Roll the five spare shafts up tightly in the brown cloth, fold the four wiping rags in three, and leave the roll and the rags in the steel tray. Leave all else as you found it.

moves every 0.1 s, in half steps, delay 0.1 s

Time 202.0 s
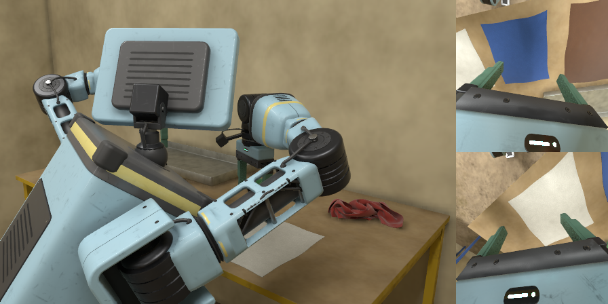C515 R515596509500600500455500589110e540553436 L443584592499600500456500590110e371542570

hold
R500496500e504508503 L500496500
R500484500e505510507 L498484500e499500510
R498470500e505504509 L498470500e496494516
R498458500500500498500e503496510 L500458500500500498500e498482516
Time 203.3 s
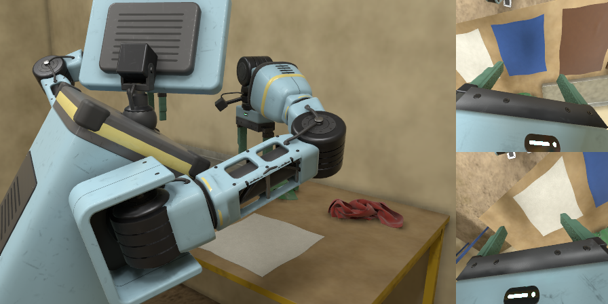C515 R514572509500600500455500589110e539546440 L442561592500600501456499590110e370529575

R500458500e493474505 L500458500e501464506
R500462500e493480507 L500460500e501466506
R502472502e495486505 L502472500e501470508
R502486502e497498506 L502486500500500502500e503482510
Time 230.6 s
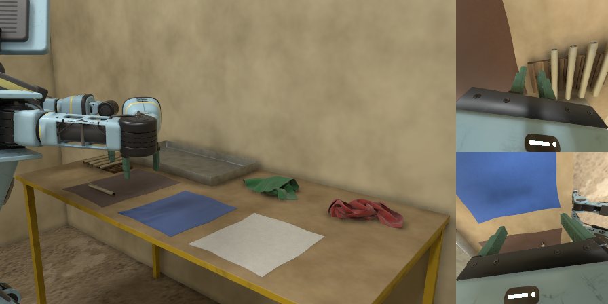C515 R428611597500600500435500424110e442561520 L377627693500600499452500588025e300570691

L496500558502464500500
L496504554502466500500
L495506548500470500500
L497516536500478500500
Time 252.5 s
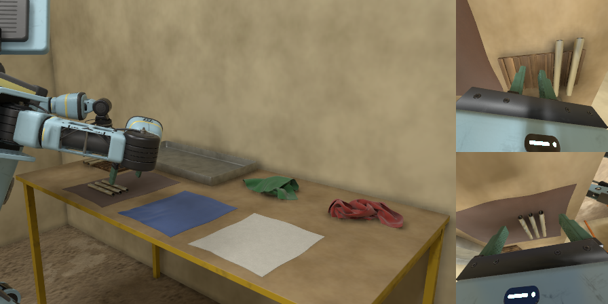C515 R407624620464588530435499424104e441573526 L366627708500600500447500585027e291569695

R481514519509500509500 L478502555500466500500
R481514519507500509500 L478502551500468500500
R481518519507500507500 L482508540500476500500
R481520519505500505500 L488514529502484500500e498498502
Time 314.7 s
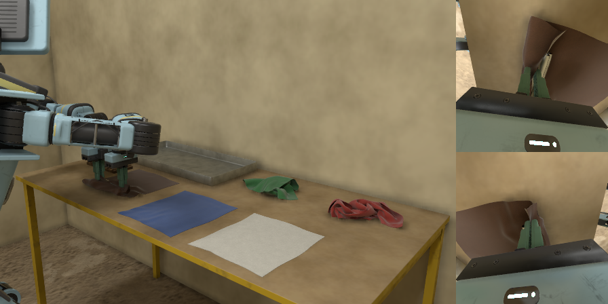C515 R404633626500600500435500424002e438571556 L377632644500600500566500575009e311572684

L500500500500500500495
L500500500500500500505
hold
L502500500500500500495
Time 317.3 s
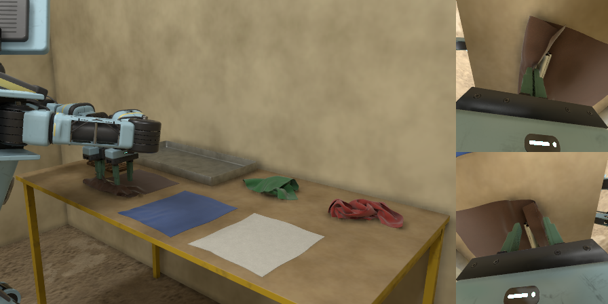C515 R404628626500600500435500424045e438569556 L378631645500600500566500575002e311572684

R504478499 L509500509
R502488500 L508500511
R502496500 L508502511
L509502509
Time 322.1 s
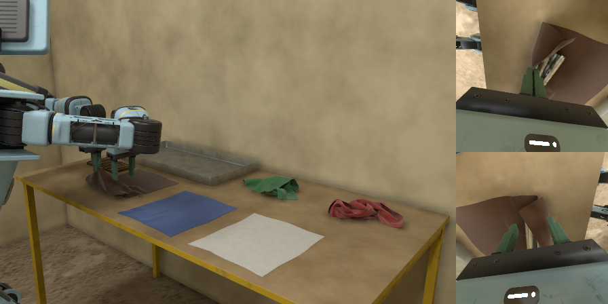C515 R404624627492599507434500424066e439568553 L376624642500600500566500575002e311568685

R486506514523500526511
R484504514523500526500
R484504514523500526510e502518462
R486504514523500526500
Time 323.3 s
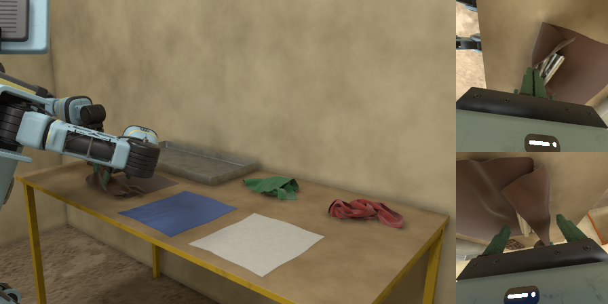C515 R395631636457582537434500424095e439582540 L376624643500600500566500576002e311567685

R486520510
R486520510
R488518510
R493516507502500500500
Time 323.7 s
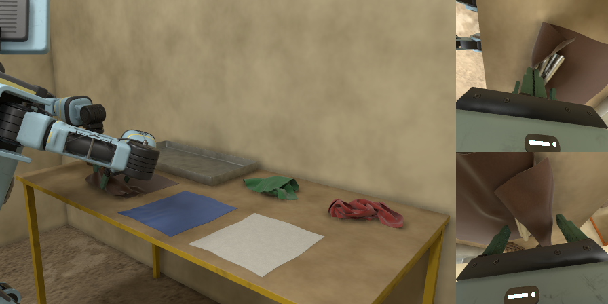C515 R392635638457582537435500424095e437585543 L376624642500600500566500576002e311567685

R497514504
R498512502
R498510500
R500506500
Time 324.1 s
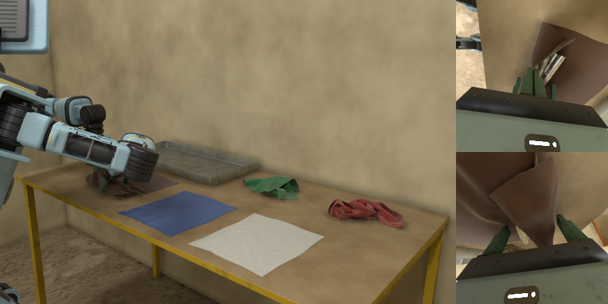C515 R391638639457582538435500424095e437586543 L376624642500600500566500575002e311567685

R502504500
hold
hold
hold
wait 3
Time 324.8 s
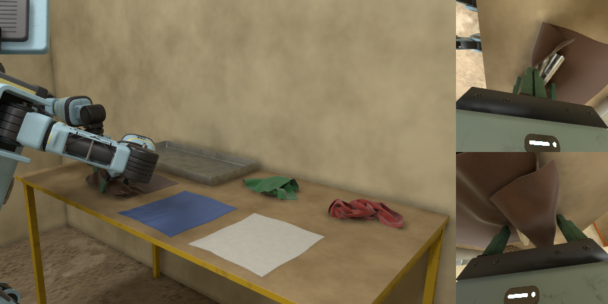C515 R391639639457582538435500424095e437586543 L376624642500600500566500576002e311567685

hold
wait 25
R500500500500500500497
hold
R498500500500500500492
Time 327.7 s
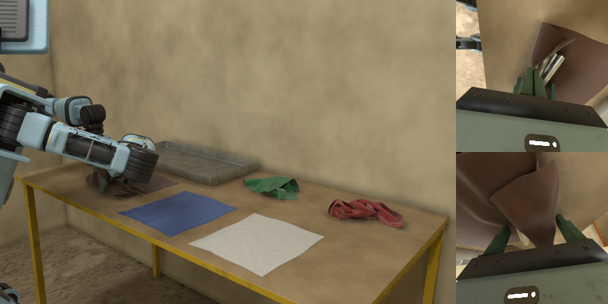C515 R391639639457582538434500424092e437586543 L376624642500600500566500576002e311567685

hold
R498500498500500500493
R498500498
R498500498
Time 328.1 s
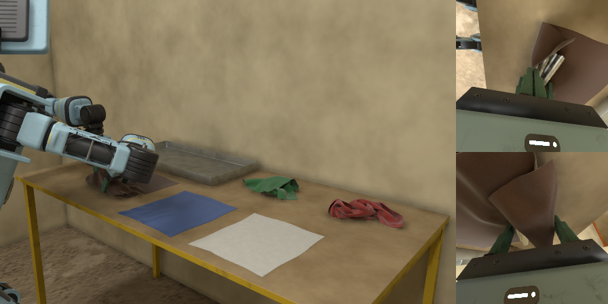C515 R391639639457582538434500424078e437586543 L376624642500600500566500576002e311567685

hold
hold
R500500500500500500493
hold
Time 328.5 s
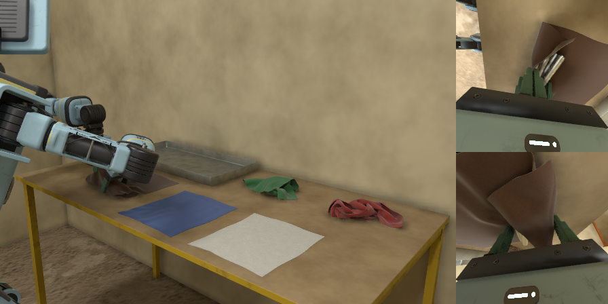C515 R391639638457582538434500424072e437586543 L376624642500600500566500576002e311567685

R498500498500500500495
hold
R498500498
hold
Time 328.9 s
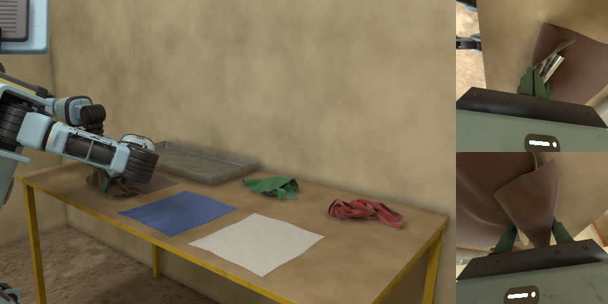C515 R391639638457582538434500425067e437586543 L376624643500600500566500576002e311567685

hold
R498500500500498500495
hold
hold
R500500500498500500497
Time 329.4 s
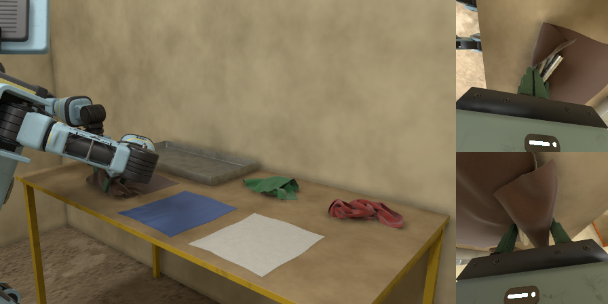C515 R391639638457582538435500424062e437586543 L376624642500600500566500576002e311567685

hold
R500500498500500500500
R498500498500500500497
hold
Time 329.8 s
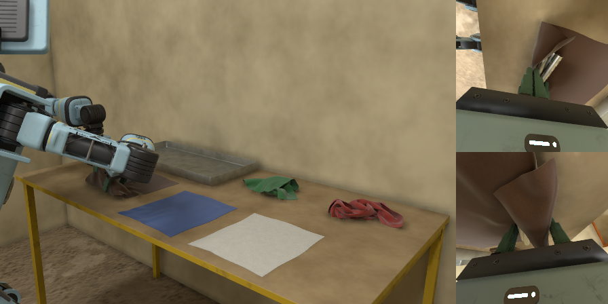C515 R391638638457582537435500424060e437586543 L376624643500600500566500576002e311567685

hold
R500502500500500500496
hold
hold
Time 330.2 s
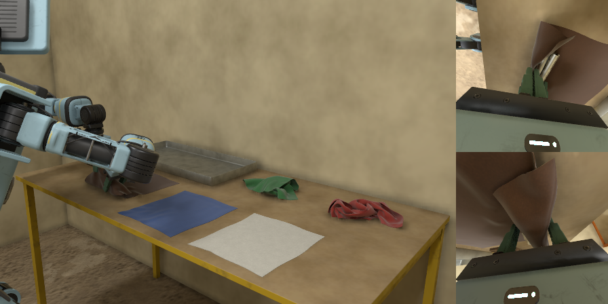C515 R390638638457582538435500424054e437586543 L376624643500600500566500576002e311567685

hold
hold
R500500500500500500495
hold
R500500498500500500497
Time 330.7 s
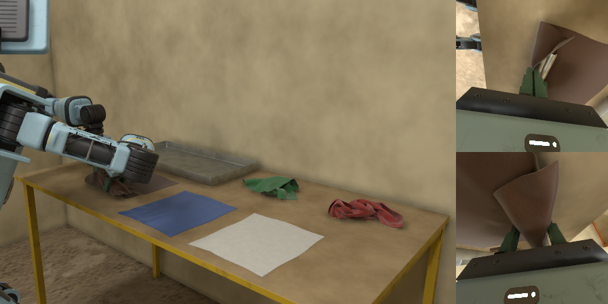C515 R391639638457582538434500425051e437586543 L376624643500600500566500576002e311567685

hold
hold
R498500500
hold
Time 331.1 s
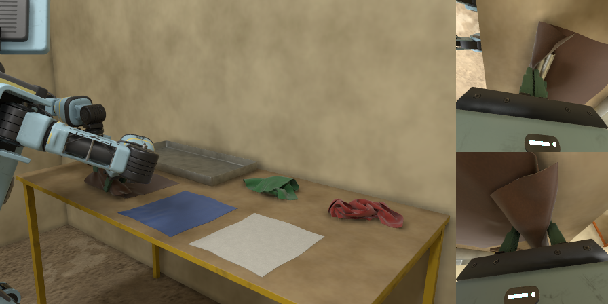C515 R390639638457582538434500425051e437586543 L376624642500600500566500576002e311567685

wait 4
L500500502498500502500
L502500502495500503500
L505502507491500507500
L507504509488500510500
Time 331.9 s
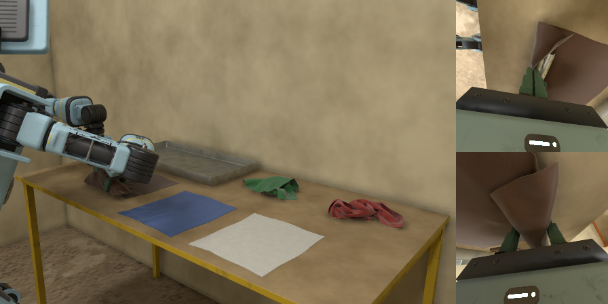C515 R390639638457582538434500425051e437587543 L376624643499600498566502576002e311568685

L509504509486500512500
L509504507486500512500
L509506509486500512500
L508506511486500512500
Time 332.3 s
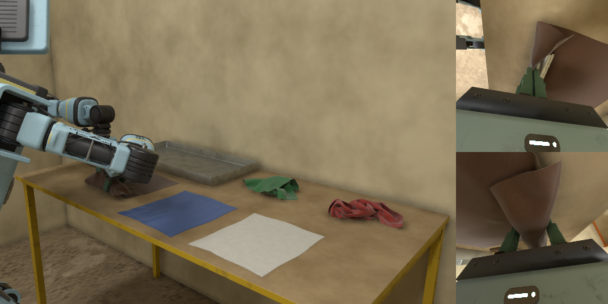C515 R390639638457582538434500425051e437586543 L378624645490599489565515575002e313570683

L508504511486500512500
L507504509486500510500
L507506507488500510500
L505506507488500510500
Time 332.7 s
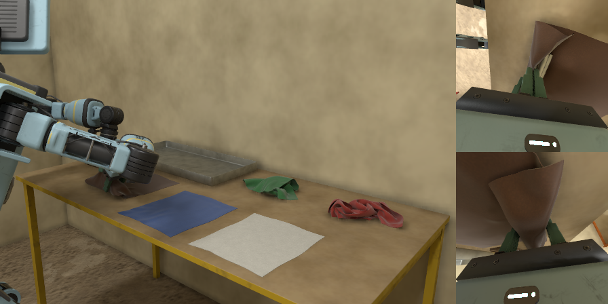C515 R390639638457582538434500425051e437587543 L379625647482596478563528572002e316572681

L507506507488500510500
L505508507489500508500
L505508505491500509500
L505508507491500509500
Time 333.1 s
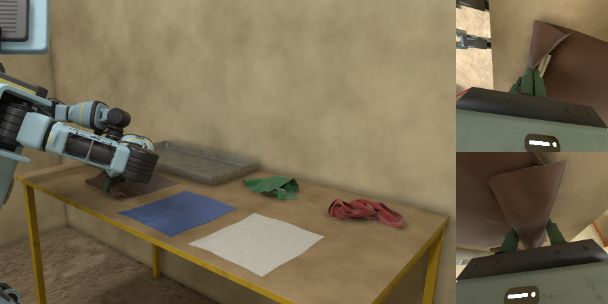C515 R390639638457582538434500425050e437587543 L381627648475592470560539569002e319573678

L507508507491500509500
L505508507491500509500
L503508505491500509500
R500500498500498502496 L503508507493500507500
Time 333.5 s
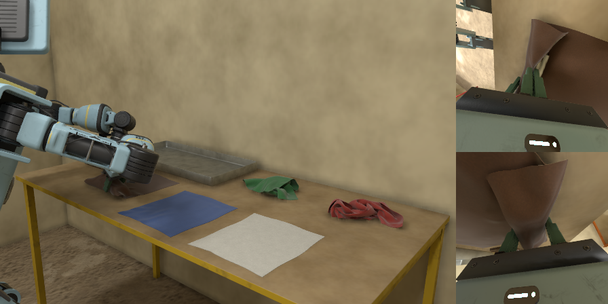C515 R390639638457582538434500425050e437587543 L382629650469588464557548566002e323575674

L503508505495500503500
L503508505498500502500
L503510505
L503510505
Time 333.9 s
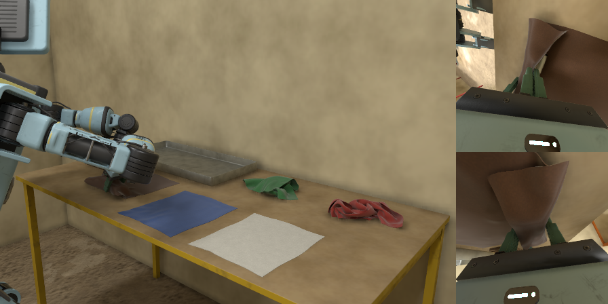C515 R390639638456582538435500424050e437587543 L383630651466585460556553564002e325576671

L503506505
L501504504
hold
hold
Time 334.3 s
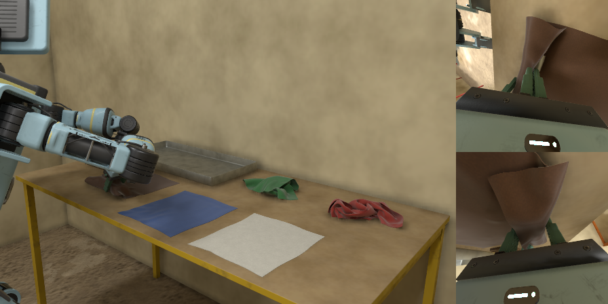C515 R391639638456582538434500425050e437587543 L383632651465585460556553564002e326577670

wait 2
L501502504
L501502504500500500510
L502502502500500500506
L502502502502500500505
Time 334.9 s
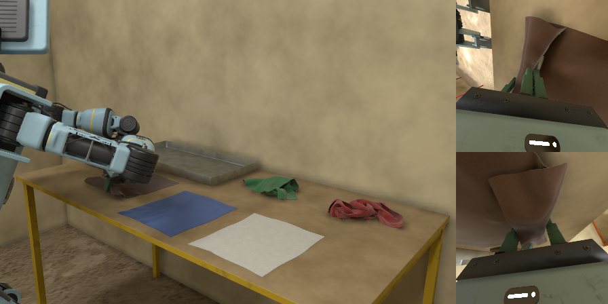C515 R391639638456582538434500424050e437587543 L383632652465585459555553564011e326577670

hold
hold
hold
hold
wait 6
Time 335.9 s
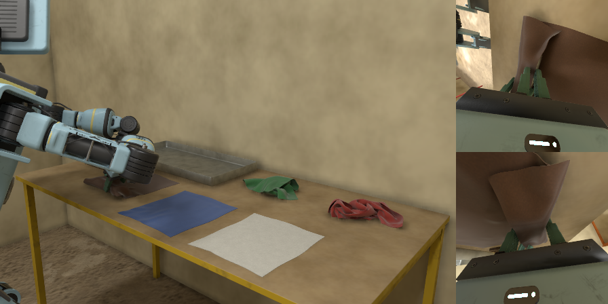C515 R390639638456582538435500424050e437587543 L384632652465585460555553564010e326577670

hold
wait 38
L502500502500500500504
hold
L503502505
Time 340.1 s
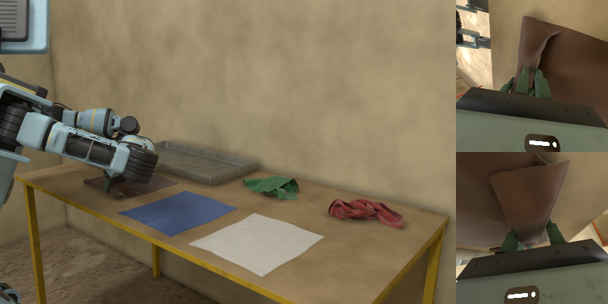C515 R390639638456582538435500424050e437587543 L384632652465585460555553564014e326577669

L505504509
L506502511500500498505
L506500511502500498500
L504496513507500495505
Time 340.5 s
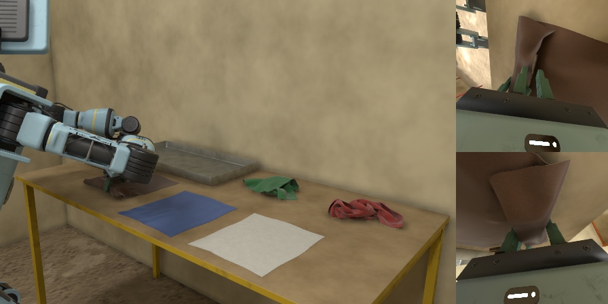C515 R390639638456582538435500424050e437587543 L385633654466585460556552564019e328576668

L502488512514500488500
L500480516519500483507e467476546
L500476516521500481500
L498474514523500481507
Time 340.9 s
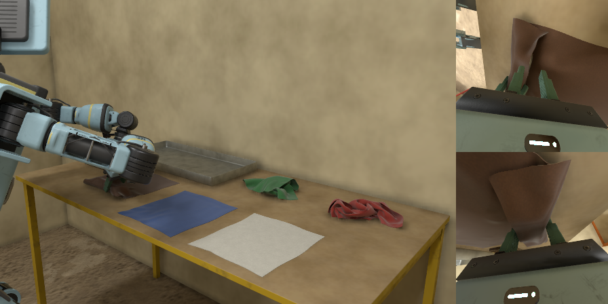C515 R390639638456582538435500424050e437587543 L385630657474592470560539569031e324573673

L498472512523500481500
L498476512519500483500
L501484510512500488500
L501492504507500493500
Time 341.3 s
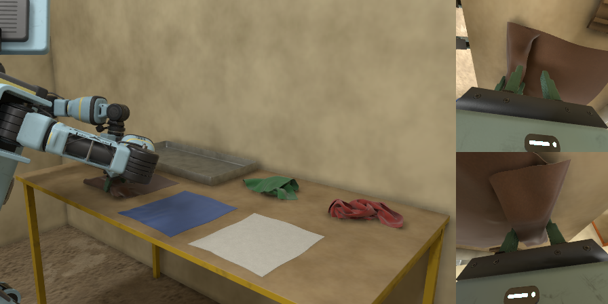C515 R390639638456582538435500424050e437587543 L385624660487598485564520574038e317568681

hold
L500500500500500500503
hold
L498500500
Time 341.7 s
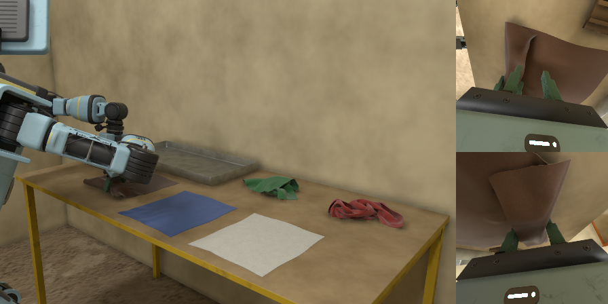C515 R390639638456582538435500424050e437587543 L385624660489598487565517574041e316568682

hold
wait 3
R500500500500500500510
hold
hold
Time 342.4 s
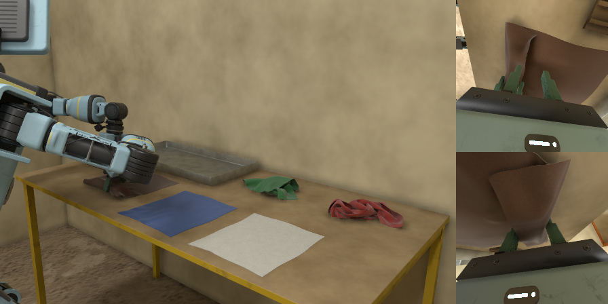C515 R390639638456582538435500424057e437587543 L385624660489598487565517574041e315568682

hold
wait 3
R500500500500500500495
hold
hold
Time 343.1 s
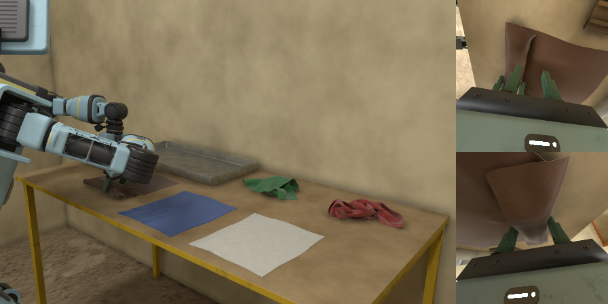C515 R390639638456582538435500424055e437587543 L385624660489598487565517574041e315568682

hold
hold
R500500500500500500506
hold
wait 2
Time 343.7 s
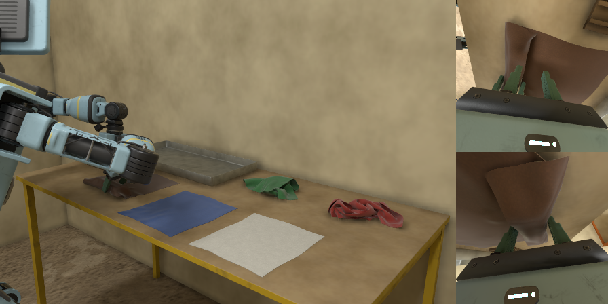C515 R390639638456582538435500424061e437587543 L385624660489598487565517574041e315568682

R500500500500500500505
hold
hold
hold
R500498500500500500505 L500500502
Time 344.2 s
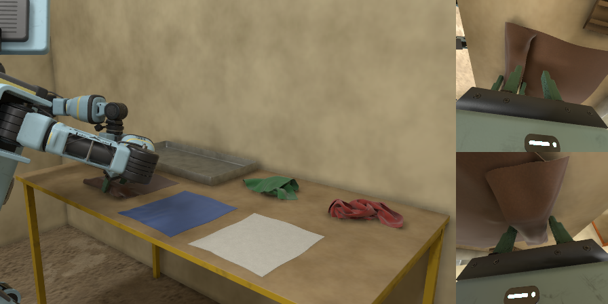C515 R390639638456582538435500424066e437587543 L385624660489598487565517574041e315568682

R500496500e504490503 L499500504502500500500
R502490500 L497498508502500498500
R502482500 L494496511505500497500
R502476500 L493496517505500495500
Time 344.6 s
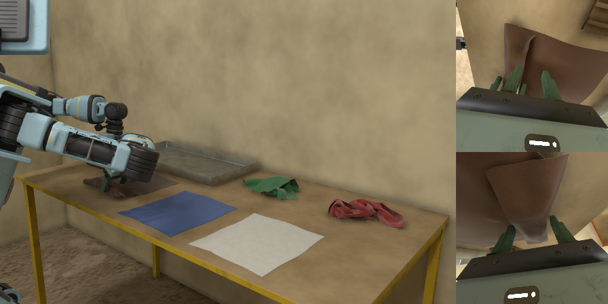C515 R391638638456582538435500424071e437585543 L385624661489599488565517574041e315567682

R504470501 L493496519505500495500
R506470499498500498500 L491498521507500495500
R506470501495500495500 L491498523507498495500
R511474508492500489491 L488498525505500495500
